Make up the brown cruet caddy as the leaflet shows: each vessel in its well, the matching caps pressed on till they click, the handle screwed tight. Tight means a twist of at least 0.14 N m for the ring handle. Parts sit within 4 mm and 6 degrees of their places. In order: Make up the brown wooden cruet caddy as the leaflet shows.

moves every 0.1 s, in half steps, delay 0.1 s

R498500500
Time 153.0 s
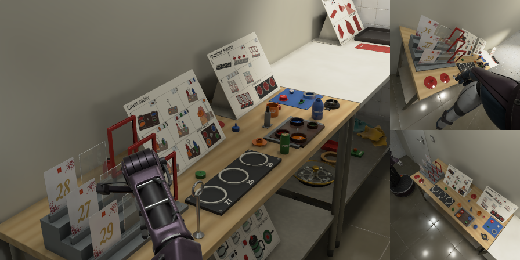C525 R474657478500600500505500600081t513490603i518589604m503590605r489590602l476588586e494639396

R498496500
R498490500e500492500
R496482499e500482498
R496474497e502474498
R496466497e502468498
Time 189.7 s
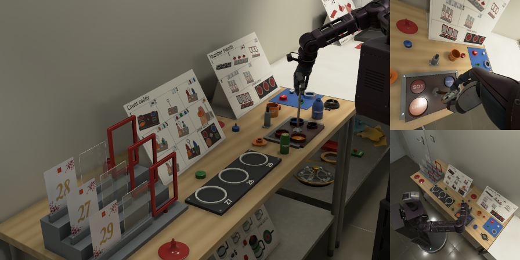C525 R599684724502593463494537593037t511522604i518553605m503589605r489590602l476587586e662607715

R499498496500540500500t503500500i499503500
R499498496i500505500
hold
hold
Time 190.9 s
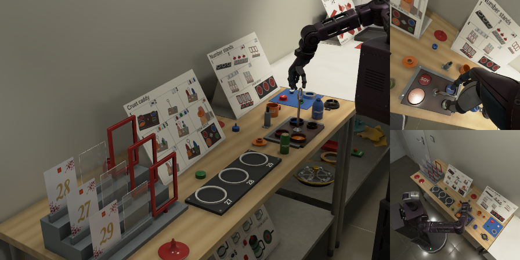C525 R598677724526593473436537567039t512522604i518557605m503589605r489590602l476587586e665605715

R495488493500386500500e501520504
R497494491500388500500e495520503
R498498489500386500500e493524503
R498500489502384500500e489526502
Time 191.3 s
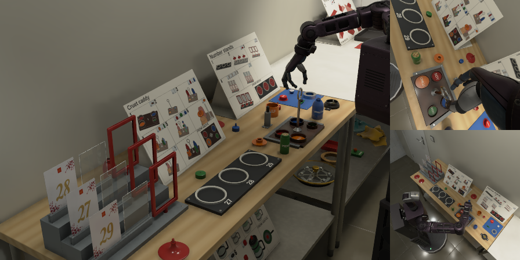C525 R597675724538593499407538501039t512522604i518557605m503589605r489590602l476587586e666609715

R499500492502386500500e484522501
R501500492500388500500e476516500
R502498490500386500500e466492496
R504500491500384500500e463472491
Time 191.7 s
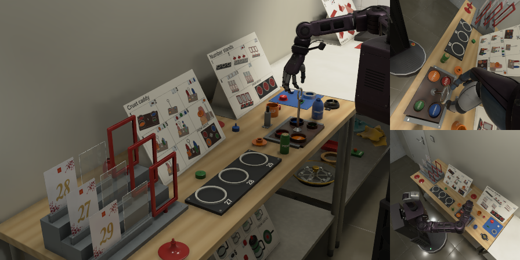C525 R597675724526593526435537434039t512522604i518557605m503589605r489590602l476587586e662613716

R503500492502386500500e459464489
R505504493500392500500e466470488
R505514497500412500500e473486491
R503524496500442500500
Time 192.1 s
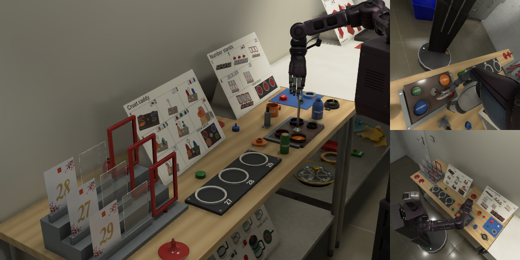C525 R597676723499593537500537407039t512522604i518557605m503589605r489590602l476587586e655607714

R500536498500470500500
R500538498502494500500
R498528498502522500500
R496514497500550500500
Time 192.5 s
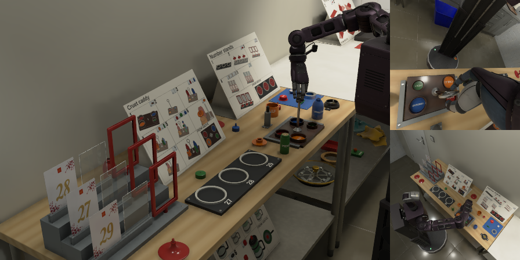C525 R597683723493593537516537409039t512522604i518557605m503589605r489590602l476587586e653610714

R494506499500584500500
R494502501500608500500
R493498503500622500500e518480501
R495498503500626500500i499500500
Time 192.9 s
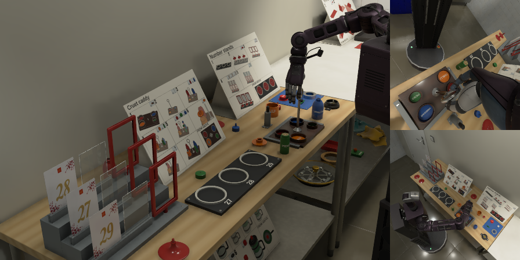C525 R597684724516593534460537416039t512521604i518557605m503589605r489590602l476587586e655611714

R495498505500626500500t501500500e526486503
R499500504500624500500e530498505
R501500504500624500500e530496503
R501498504500626500500e522494502
